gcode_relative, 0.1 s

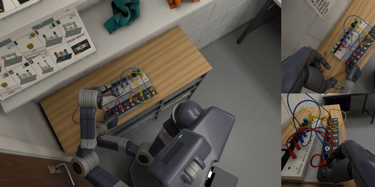R 478 -145 58, 47 -47 -74, -70 -71 1, 0, tips 19 37 124, 16 58 125, 7 45 63, -10 43 56, -22 42 51. L 461 -109 402, -19 23 -95, -61 73 30, 12, tips 15 -28 124, 15 -66 125, 6 -43 74, -10 -40 66, -21 -39 60. Base. Camera 156 74 1444, 15 -29 -95, -88 -47 1

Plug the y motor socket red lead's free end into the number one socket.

T1 G91 G1 X1.0 Y-0.3 Z1.7 A0.0 B0.2 C0.0 S0.0
T1 M100 (index) 0.1 -1.1 -0.6
T2 G91 G1 X0.0 Y0.0 Z0.0 A0.0 B0.0 C0.0 S11.4
